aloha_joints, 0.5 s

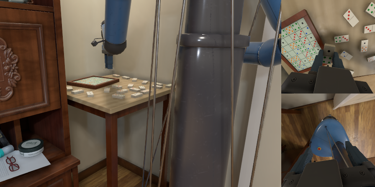R joints -4 -48 136 0 -88 53, 153 -211 799, 0 0 -100, -76 -65 0, 94. L joints 4 29 83 0 -112 -75, 593 248 900, -1 -1 -100, -95 -31 1, 28. Torso joints 679. Base. Camera -658 281 1078, 95 -17 -26, -17 -99 2
[0.066, 0.501, 1.440, 0.006, -1.953, -1.317, 0.30, -0.066, -0.831, 2.366, 0.001, -1.535, 0.933, 1.00, 0.679, 0.000, 0.000, 0.000]

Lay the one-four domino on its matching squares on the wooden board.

[0.043, 0.904, 0.854, 0.007, -1.758, -2.142, 0.24, -0.067, -0.833, 2.366, 0.001, -1.534, 0.934, 1.00, 0.679, 0.000, 0.000, 0.000]
